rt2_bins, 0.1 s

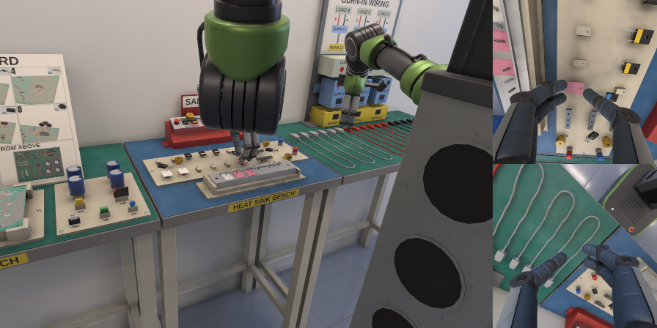R 420 -329 113, 0 0 -100, -71 71 0, 24, tips 0 -21 145, 12 20 146, -12 20 146. L 474 -16 34, 0 0 -100, 100 0 0, 24, tips 0 21 145, 12 -20 146, -12 -20 147. Base. Camera -227 386 392, 77 -46 -43, -48 -87 7

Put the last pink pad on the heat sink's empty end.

0 128 128 128 128 128 128 207 128 128 128 128 128 128 128 128 128 128 128 127 128 128 128 206 128 128 128 128 128 128 128 128 128 128 128 128
